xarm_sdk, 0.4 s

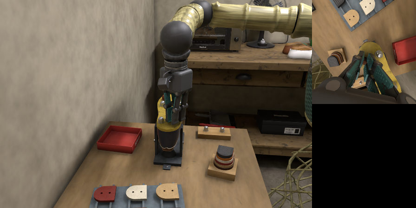R 627 221 173, -1 -1 -100, 79 -61 0, 11. Camera 547 927 535, 18 -89 -41, -98 -19 -2
arm.set_servo_cartesian([627.1, 220.9, 173.0, -179.9, 0.4, 52.6])
arm.set_gripper_position(82)

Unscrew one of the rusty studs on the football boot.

arm.set_servo_cartesian([627.3, 220.7, 175.6, -179.9, 0.4, 58.0])
arm.set_gripper_position(0)
